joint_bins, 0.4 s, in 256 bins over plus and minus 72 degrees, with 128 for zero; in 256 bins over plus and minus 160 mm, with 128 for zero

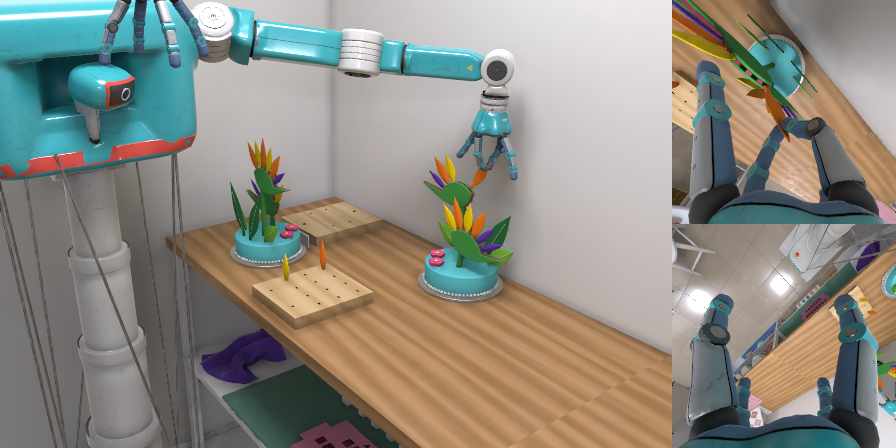R joints 105 18 -50 69 97 -115 -12, 419 21 603, 0 0 -100, 0 100 0, 126, tips 0 -73 123, 72 0 123, 0 72 123, -72 0 123. L joints 45 70 -29 26 -109 89 51, 390 750 301, -4 0 -100, -1 100 0, 0, tips 0 6 122, 84 0 118, 0 -5 123, -76 0 121. Torso joints 679. Base. Camera 1396 -325 738, -77 52 -37, 56 83 -1

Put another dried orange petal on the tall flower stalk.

128 128 128 128 128 128 128 255 128 128 128 128 128 128 128 128 128 128 128 128 119 130 131 136 132 126 131 0 128 128 128 128 128 128 128 128 128 128 128 128 128 128 128 128
